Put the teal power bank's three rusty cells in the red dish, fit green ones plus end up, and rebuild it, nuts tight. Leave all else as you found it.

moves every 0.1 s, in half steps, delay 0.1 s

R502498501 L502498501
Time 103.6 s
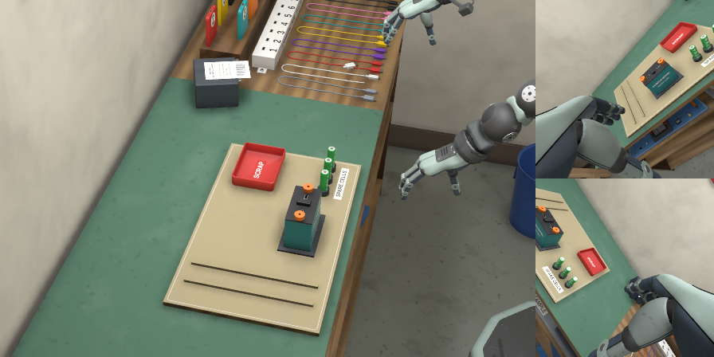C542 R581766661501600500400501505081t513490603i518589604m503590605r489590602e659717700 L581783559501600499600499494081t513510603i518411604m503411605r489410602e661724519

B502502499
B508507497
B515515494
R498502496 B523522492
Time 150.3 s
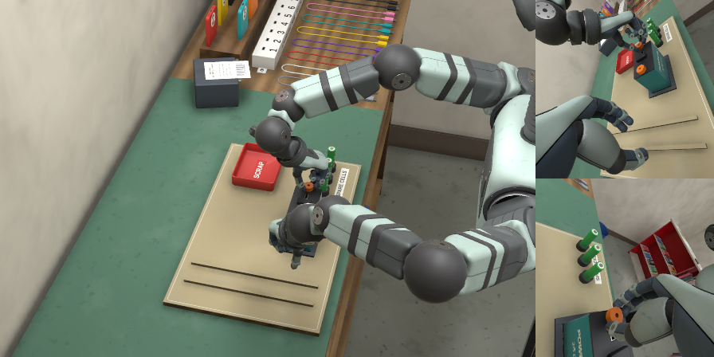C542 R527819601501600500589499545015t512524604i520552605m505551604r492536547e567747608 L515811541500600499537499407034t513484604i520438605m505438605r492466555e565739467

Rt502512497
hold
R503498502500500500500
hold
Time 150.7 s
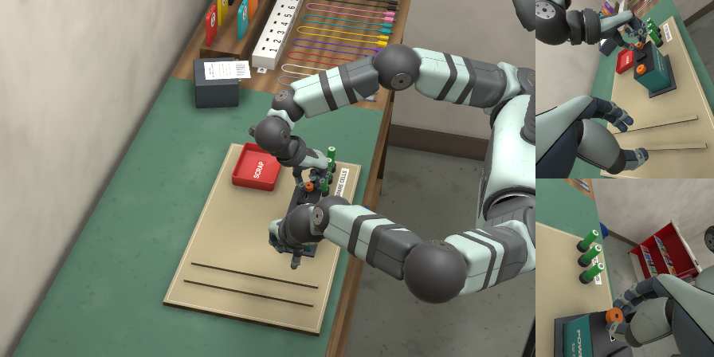C542 R527819601502600500589499546015t511524604i520552605m505552604r492536547e567747608 L515811541500600499537499407034t513484604i520438605m505438605r492466555e565739467

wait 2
R504500500
Rt501507498i500497499m500498499
R504502498502506504500t500501500i500499500m500499500
R505504496502510504500t500499500i500501500m500501500
R504502498501512503500
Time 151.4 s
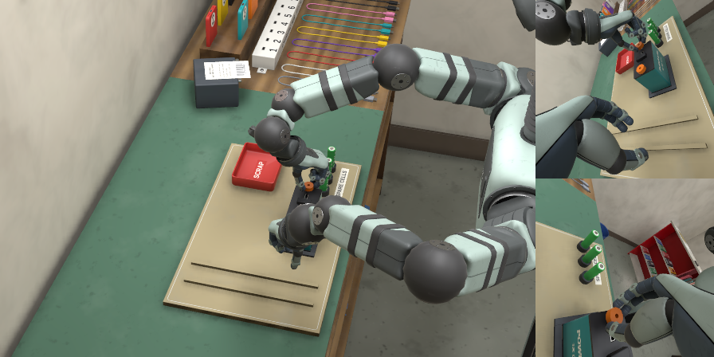C542 R527819601501600500590499543017t511523605i520553606m505552605r492536547e567747608 L515811541500600499537499407034t513484604i520438605m505438605r492466555e565739467

R503502499500520500500t500499500i500501500m500502500
R503500499500538500500i500501500m500502500
R503500499500560500500t500496500i500505500m500505500
R502498501499584502500t501496500i500507500m500505501r500499504
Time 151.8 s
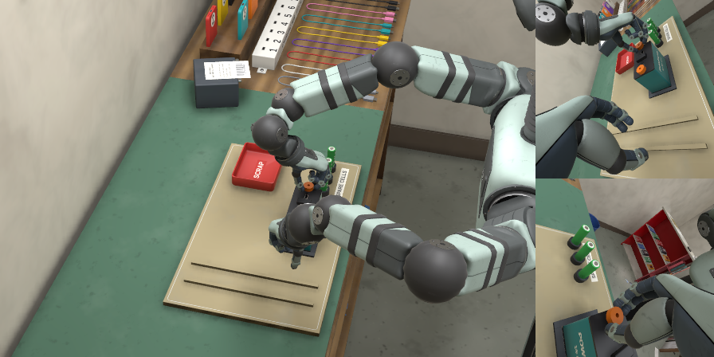C542 R527819601501600500597499524020t511522605i520554606m506554605r492536547e566747614 L515811541500600499537499407034t513484604i520438605m505438605r492466555e565739467

R503498502499600502500t501497500i500505500m500504501
R503498502500604500500t501499500r500499504
R502498501500604500500m500501500r500499505
R502496501500604500500m500501500
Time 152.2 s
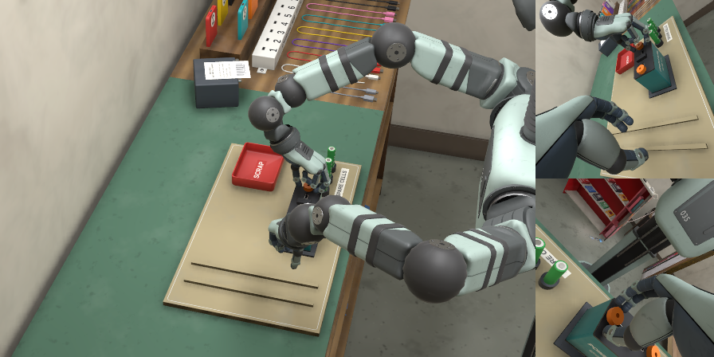C542 R527820601501600500583499445028t512518605i520560606m506559605r492534552e568743630 L515811541500600499537499407034t513484604i520438605m505438605r492466555e565739467

R501496503500604500500t501501500r500499503
R501498503500602500500r500500502
R502498504499602502500r500500501
R503498502501604503500e550466560
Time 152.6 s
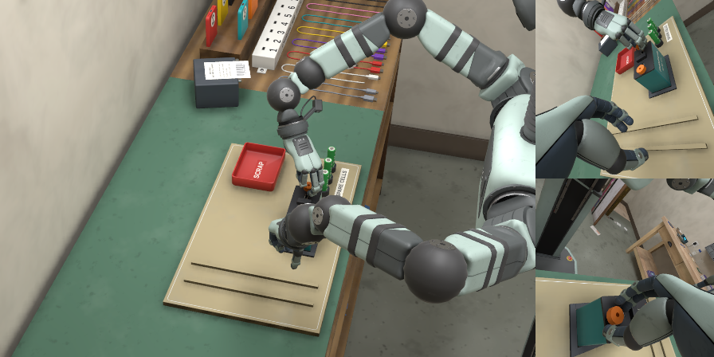C542 R527819601501600501530500405028t513519605i520560606m506559605r492534555e577734644 L515811541500600499537499407034t513484604i520438605m505438605r492466555e565739467

R502496501501604503500
R501498503499604502500
R501498503499604502500
R502498501500604500500
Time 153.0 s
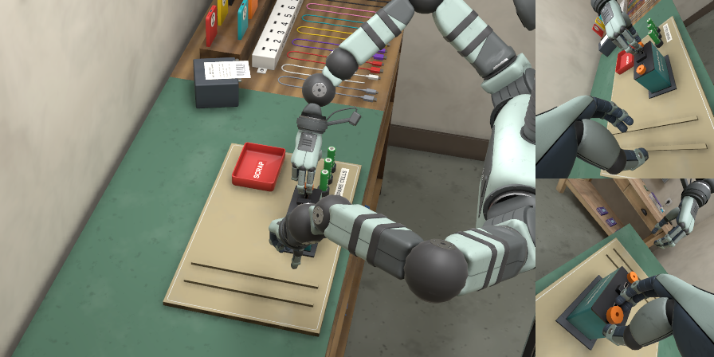C542 R527819601501600500454501411028t513519605i520560606m506559605r492534555e587727652 L515811541500600499537499407034t513484604i520438605m505438605r492466555e565739467

R503498499500604500500
R503498499501604503500
R501498498501604503500
R501498498499604502500
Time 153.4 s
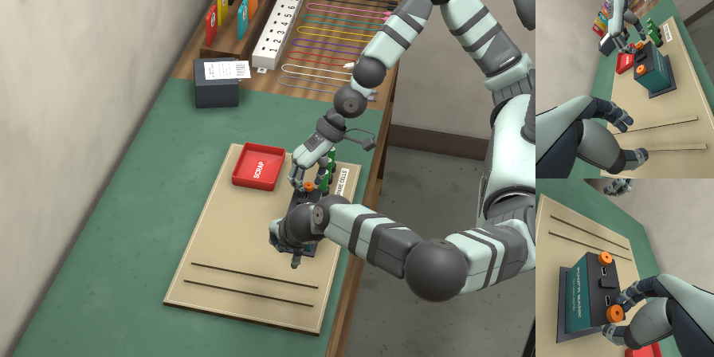C542 R527819601501600501405501468028t513519605i520560606m506559605r492534555e588719640 L515811541500600499537499407034t513484604i520438605m505438605r492466555e565739467

R501498498499604502500
R502498501499606502500
R502498501499606502500
R503500502499606502500
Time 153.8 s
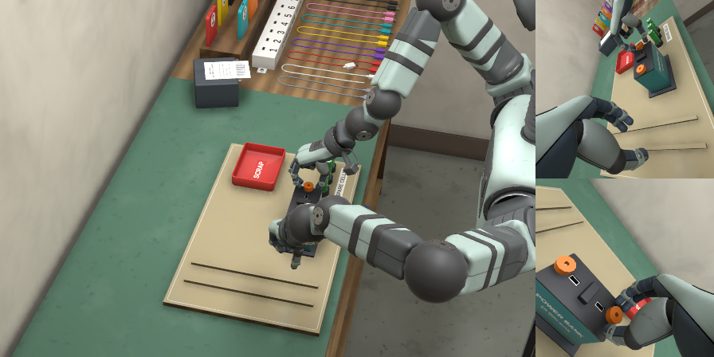C542 R527819601501600500410501544028t513519605i520560606m506559605r492534555e584719615 L515811541500600499537499407034t513484604i520438605m505438605r492466555e565739467

R503500502500596500500e467544436
R504500500500578500500e464548468
R503500502500552500500
R503500502500524500500
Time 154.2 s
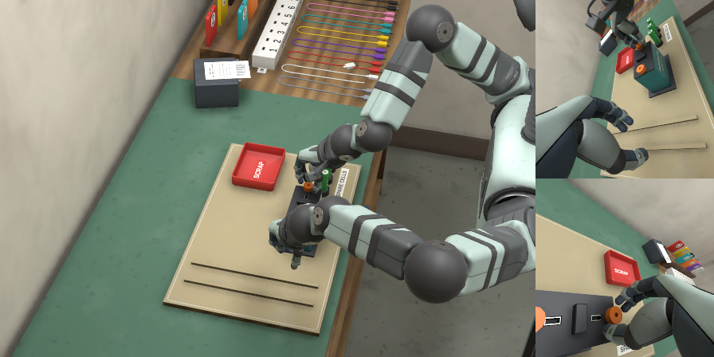C542 R527819601501600500457500590028t513519605i520560606m506559605r492534555e578727606 L515811541500600499537499407034t513484604i520438605m505438605r492466555e565739467

hold
hold
hold
Rt500503500i500496500m500496500
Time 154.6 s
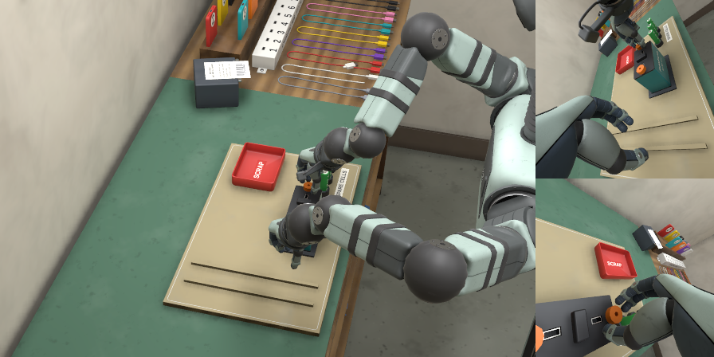C542 R528819601501600500460500591028t513519605i520560606m506559605r492534555e578728605 L515811541500600499537499407034t513484604i520438605m505438605r492466555e565739467

Rt500505500i500494500m500495500
Rt500505500i500494500m500495500
R503498502t500505500i500495500m500495500
Rt500501500i500498500m500499500
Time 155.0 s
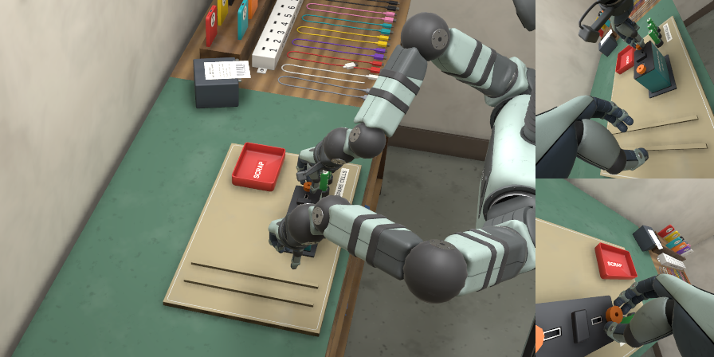C542 R527819601501600500459500591018t513524605i520554606m506554606r492534555e578728605 L515811541500600499537499407034t513484604i520438605m505438605r492466555e565739467

Rt500504499i499496499m500498499r500500499
Rt500508497i499494498m500497498r500500497
hold
R503498502500490500500t501510497i499493498m499495498
R503498502500468500500r500500498
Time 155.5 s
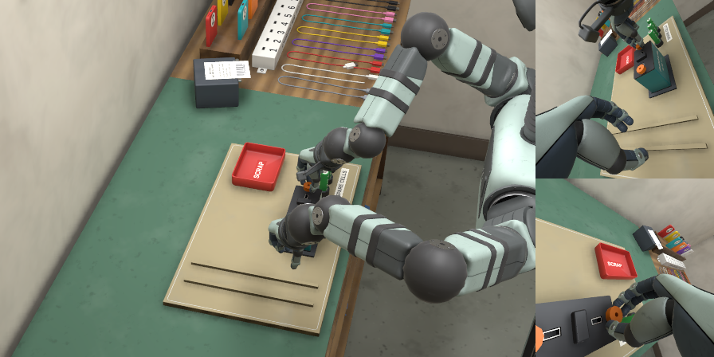C542 R527819601501600500457500590016t513525604i520554606m505553605r492534553e578727606 L515811541500600499537499407034t513484604i520438605m505438605r492466555e565739467

R502498504500442500500r500500498
R501498503500416500500t500510498i499493498m500496499r500500498
R501498503500400500500r500500498
R501500503499396502500t500511497r500500498e520482607
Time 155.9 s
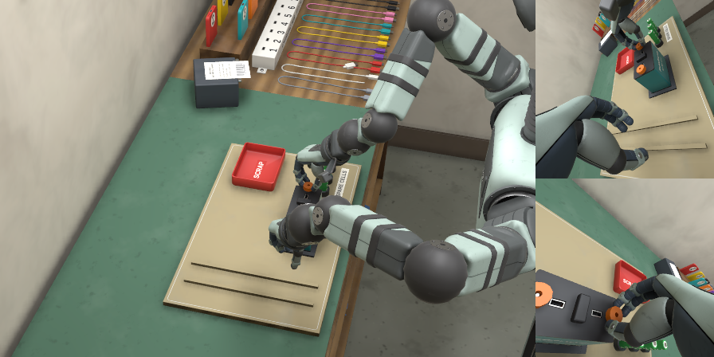C542 R527819601501600501415501552015t513525604i520553606m505551605r492534550e582720617 L515811541500600499537499407034t513484604i520438605m505438605r492466555e565739467

R502500501498396499500t500512497i499493498r500501498
R501500503500398500500t500512496r500501498
R501500503500398500500t500513496i499492497m500496498
R502500501500396500500r500501499
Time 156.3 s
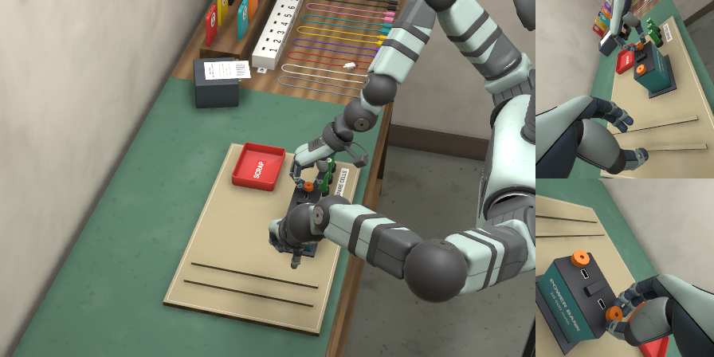C542 R527819601501600500402501479014t513525604i521553606m505552605r492535548e587722643 L515811541500600499537499407034t513484604i520438605m505438605r492466555e565739467

R502500501500394500500
R502500501500392500500
R500500500500392500500
R500500500500394500500
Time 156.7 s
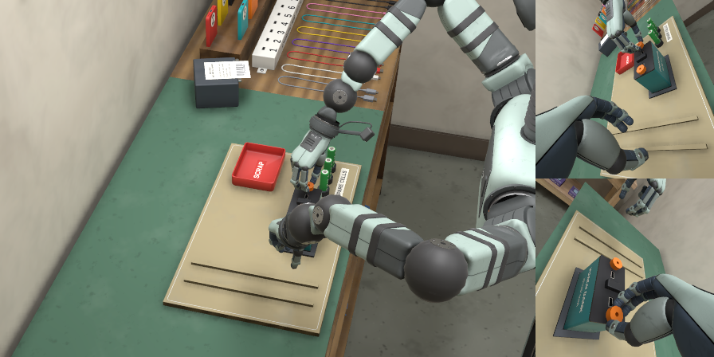C542 R527819601501600500446501416014t512526604i521553605m505552605r492536547e587729654 L515811541500600499537499407034t513484604i520438605m505438605r492466555e565739467

R503500499500394500500
R503502499500394500500
R503502499500394500500
R504500500500394500500
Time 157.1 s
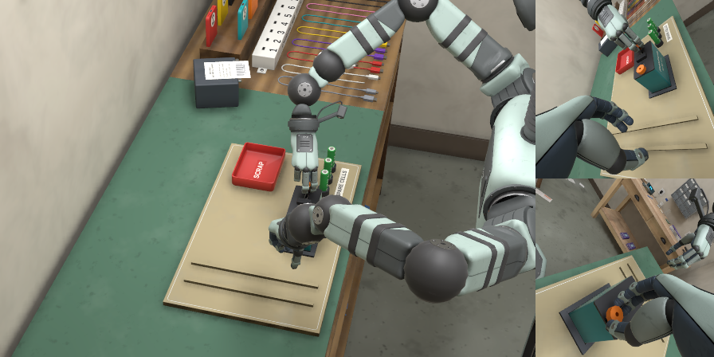C542 R527819601500600500522500402014t512526604i521553605m505552605r492536547e577735646 L515811541500600499537499407034t513484604i520438605m505438605r492466555e565739467

R506500499501394498500
R506502499503394499500
R506502499502394501500
R507502500500394500500
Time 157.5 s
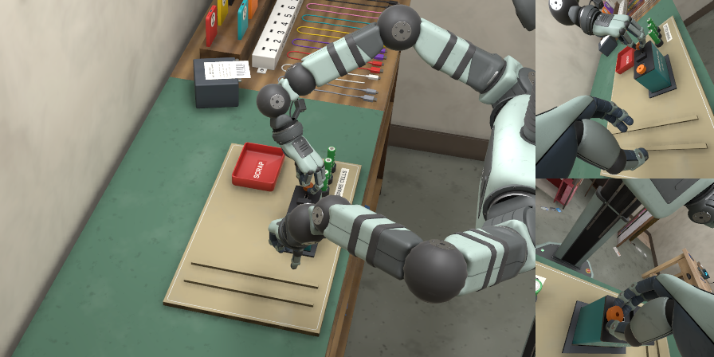C542 R527819601500600500585500447014t512526604i521553605m505552605r492536547e568742629 L515811541500600499537499407034t513484604i520438605m505438605r492466555e565739467

R507502500501394498500e482526416
R506502502501396498500
R507502500500402500500
R507502500500422500500e500514441
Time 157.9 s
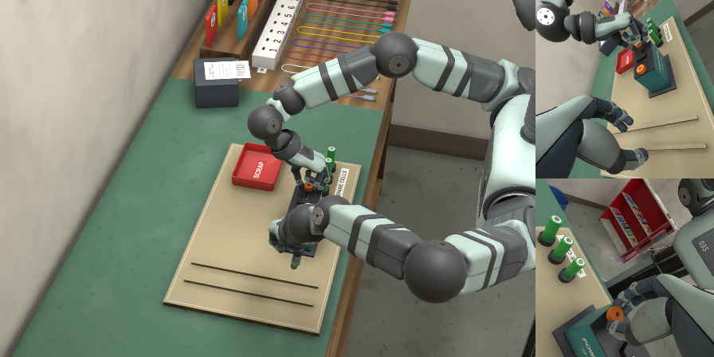C542 R527819601501600500598499521014t512525604i521553605m505552604r492536547e567745612 L515811541500600499537499407034t513484604i520438605m505438605r492466555e565739467

R506500502502446501500e498516466
R505498503500474500500
R504494500
R504492500500500500500t503513496i498492498m500496499
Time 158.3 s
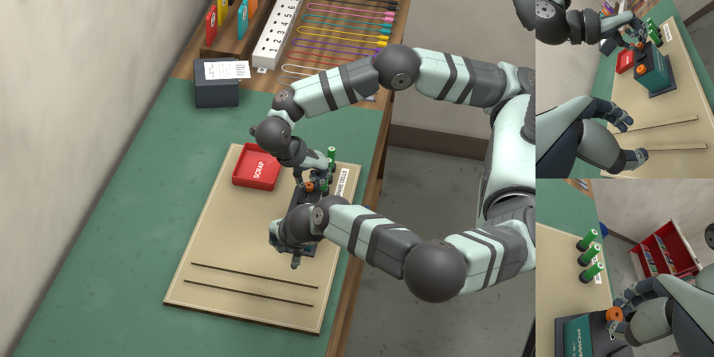C542 R527819601501600500589499545014t512525604i521553605m505552605r492536547e567747608 L515811541500600499537499407034t513484604i520438605m505438605r492466555e565739467

R506492502
R504494500
hold
hold
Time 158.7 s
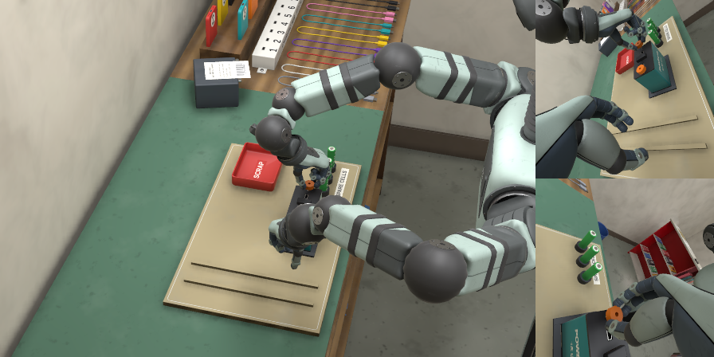C542 R527818601501600500589499545015t513525604i521553606m505552605r492536547e567746608 L515811541500600499537499407034t513484604i520438605m505438605r492466555e565739467

hold
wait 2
R506498502
hold
hold
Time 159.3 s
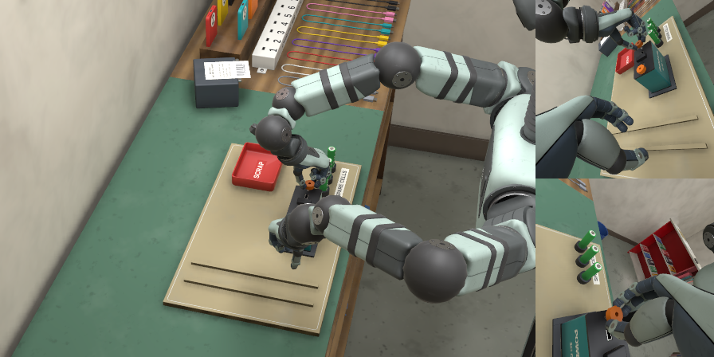C542 R527818601501600500590499544015t513525604i521553606m505552605r492536547e567746608 L515811541500600499537499407034t513484604i520438605m505438605r492466555e565739467

hold
R501490503
R498482503500502500500
R495484504500514500500t501512496i498491497
R495494504500528500500
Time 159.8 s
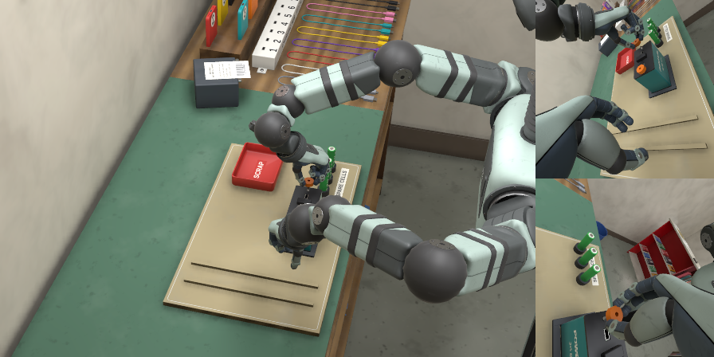C542 R526815601501600500591499541015t513526604i520553606m505552605r492536547e567745610 L515811541500600499537499407034t513484604i520438605m505438605r492466555e565739467

R491498506500546500500
R486500508500562500500
R480500509500574500500
R477498509499578502500
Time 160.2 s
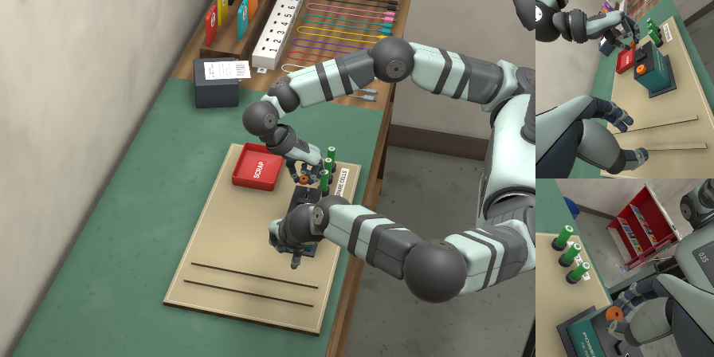C542 R523815602501600501600499499015t513525604i520553605m505552605r492536547e565749619 L515811541500600499537499407034t513484604i520438605m505438605r492466555e565739467

R477498509499578502500
R476498508497578501500
R476500508498580499500
R477500509500578500500
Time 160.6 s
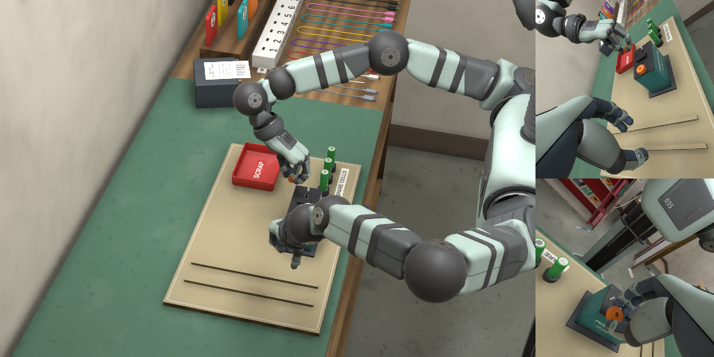C542 R517815603501600499582499443015t513525604i520553605m505552605r492536547e565751629 L515811541500600499537499407034t513484604i520438605m505438605r492466555e565739467

R477498509500578500500
R479498508499578502500
R479502508499578502500
R481502507499578502500
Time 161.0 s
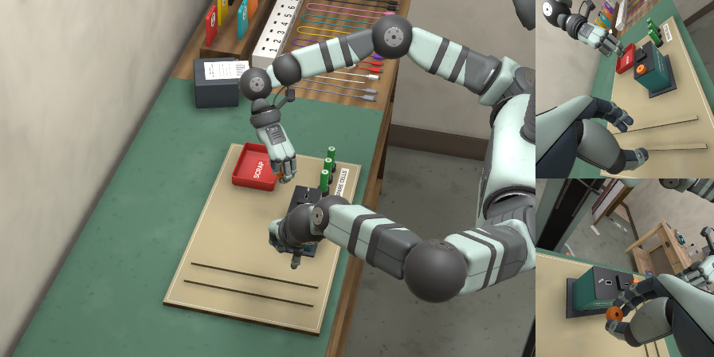C542 R511816605501600499536499407015t513525604i520553605m505552605r492536547e569747640 L515811541500600499537499407034t513484604i520438605m505438605r492466555e565739467

R484504507500578500500
R484506507500578500500t500512497
R487508506499572502500e524492541
R490508505499560502500
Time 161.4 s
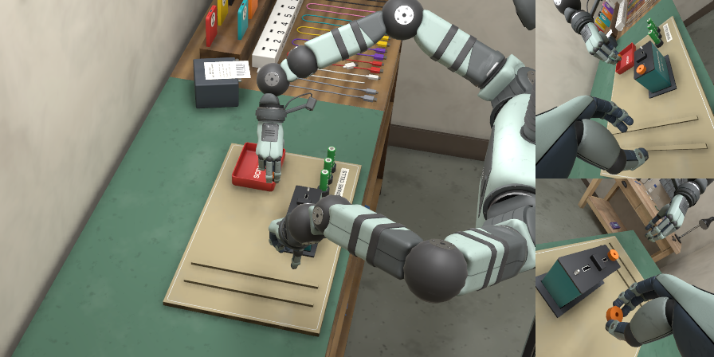C542 R507817606501600499480499402015t512525604i520553605m505552605r492536547e575743649 L515811541500600499537499407034t513484604i520438605m505438605r492466555e565739467

R490510505499540502500
R488518504499522502500
R488544504
R488564504500502500500
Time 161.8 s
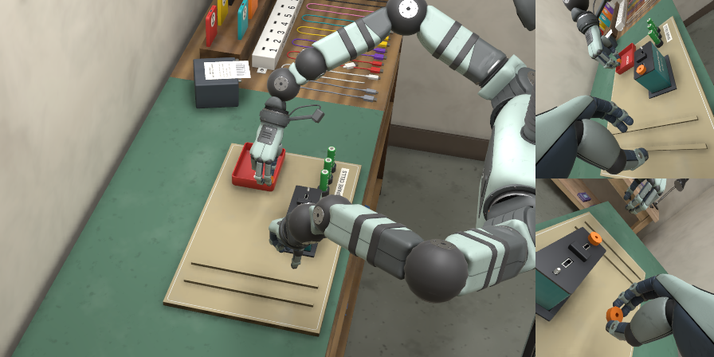C542 R505822606500600499461499408015t512525604i520553605m505552605r492536547e575745652 L515811541500600499537499407034t513484604i520438605m505438605r492466555e565739467

R492576502
R499572502
R503556502
R503536502
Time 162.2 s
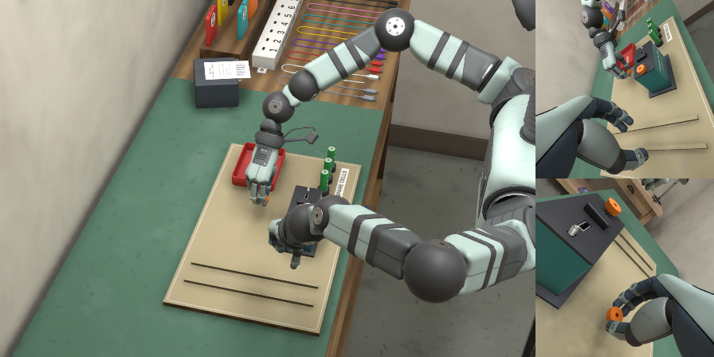C542 R503838607500600498461499408015t512525604i520553605m505552605r492536547e571754650 L515811541500600499537499407034t513484604i520438605m505438605r492466555e565739467

R502522501t502513496
R503516499
R503508499
hold
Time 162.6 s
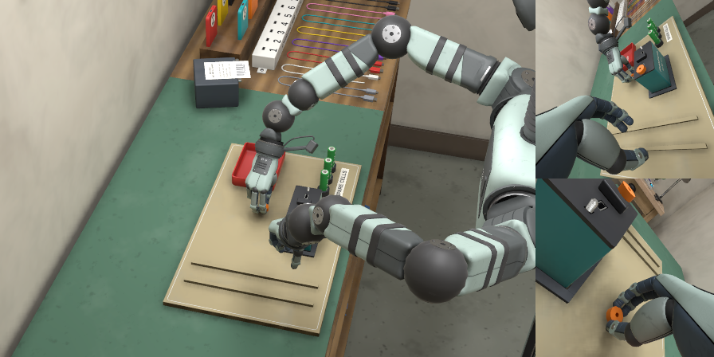C542 R503842607500600498461499408015t512525604i520553605m505552605r492536547e570757650 L515811541500600499537499407034t513484604i520438605m505438605r492466555e565739467

hold
Rt502510497i499493498m500497499 L505498508500510500500
Rt501503499i499498499m500499499 L505498518500524500500
Rt500499500i500501500m500501500 L507496533500542500500
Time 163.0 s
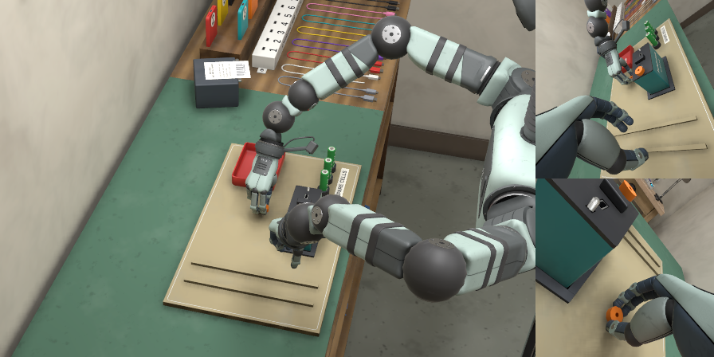C542 R503841606500600498461499408015t512525604i520553605m505552605r492536547e570757650 L516811543501600499529499404034t513484604i520438605m505438605r492466555e564739469

R503496502 L509496546500560500500
R503486502i500501500m500501500 L511496554500574500500
R503470502t500499500i500501500m500501500 L512496560500580500500
R510448506t500497500i500503500m500503500 L514496561500582500500
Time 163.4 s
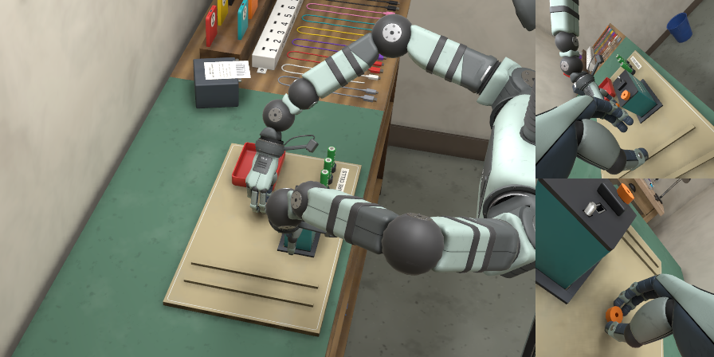C542 R503839607500600498461499408019t512523604i520555605m505554605r492536547e571755650 L517810553500600499478499402034t513484604i520438605m505438605r492466555e556736483

R521432516500504500500t500493500i500507500m500507500r500499502 L514496561500582500500
R544434535500514500500t500493500i500507500m500508500r500499504 L514494561500582500500
R567448552501524498500r500498505e565448562 L515494559500582500500
R579456562501528498500t500498500r500499505 L515496559499582502500
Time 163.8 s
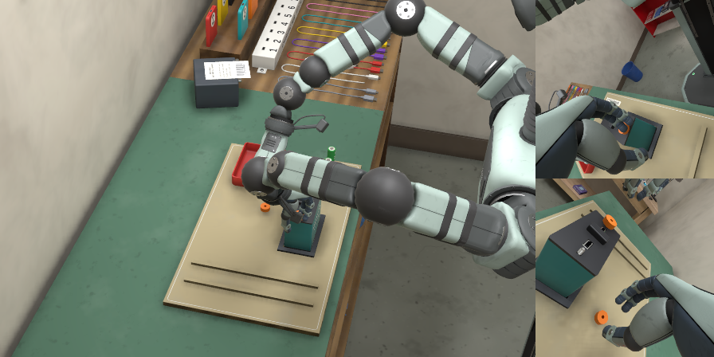C542 R511826614500600499452499412033t512517604i520562605m505561605r492534551e581743659 L519809566500600499426500433034t513484604i520438605m505438605r492466555e549734507

R582458566501528498500r500499504 L513496558500580500500
R583458564501526498500r500500503 L512498545500570500500
R580458560501526498500 L508500529500558500500
R575460554503524499500 L505504518500538500500
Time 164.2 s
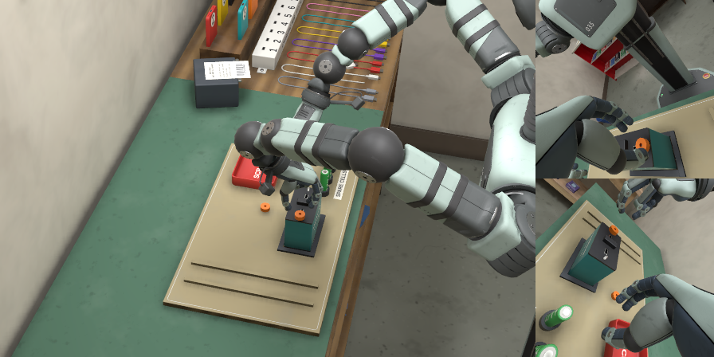C542 R529817628500600500435500424034t512516604i520563605m505562605r492534555e601734672 L521809577500600499402500480034t513484604i520438605m505438605r492466555e549736530

R567464547501522498500 L506508513500520500500
R550474534501516498500 L505516508
R529484521501510498500 L502522504
R514492509 L500518500
